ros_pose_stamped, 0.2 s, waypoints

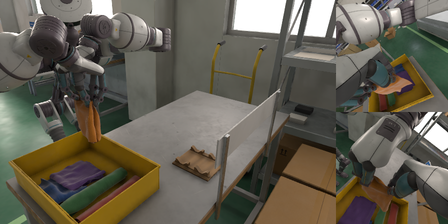R 709 -295 1154, -4 1 -100, 0 100 1, 0, tips 22 45 154, 30 64 155, 6 63 155. L 610 -294 1154, 4 1 -100, 0 100 1, 0, tips 21 -48 152, 28 -67 153, 6 -65 156. Base. Camera 1384 -729 1465, -56 71 -42, 78 62 1
right_pose: {position: {x: 0.7087, y: -0.2952, z: 1.1544}, orientation: {x: 0.000, y: -1.000, z: -0.003, w: 0.018}}
right_gripper: {position: 0.0000}
right_thumb: {thumb_x: 0.0217, thumb_y: 0.0450, thumb_z: 0.1543}
right_index: {index_x: 0.0295, index_y: 0.0642, index_z: 0.1554}
right_middle: {middle_x: 0.0061, middle_y: 0.0629, middle_z: 0.1548}
left_pose: {position: {x: 0.6096, y: -0.2938, z: 1.1538}, orientation: {x: 0.000, y: 1.000, z: 0.004, w: 0.018}}
left_gripper: {position: 0.0000}
left_thumb: {thumb_x: 0.0207, thumb_y: -0.0480, thumb_z: 0.1521}
left_index: {index_x: 0.0281, index_y: -0.0671, index_z: 0.1533}
left_middle: {middle_x: 0.0057, middle_y: -0.0650, middle_z: 0.1556}
base: {forward: 0.0000, left: 0.0000, turn_left: 0.000}

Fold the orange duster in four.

right_pose: {position: {x: 0.7094, y: -0.2942, z: 1.1685}, orientation: {x: 0.001, y: -1.000, z: 0.000, w: 0.019}}
right_thumb: {thumb_x: 0.0248, thumb_y: 0.0774, thumb_z: 0.1414}
right_index: {index_x: 0.0288, index_y: 0.0419, index_z: 0.1453}
right_middle: {middle_x: 0.0068, middle_y: 0.0531, middle_z: 0.1499}
left_pose: {position: {x: 0.6095, y: -0.2931, z: 1.1676}, orientation: {x: -0.001, y: 1.000, z: 0.001, w: 0.018}}
left_thumb: {thumb_x: 0.0243, thumb_y: -0.0730, thumb_z: 0.1415}
left_index: {index_x: 0.0286, index_y: -0.0515, index_z: 0.1466}
left_middle: {middle_x: 0.0067, middle_y: -0.0532, middle_z: 0.1497}
base: {forward: 0.0000, left: 0.0002, turn_left: 0.000}
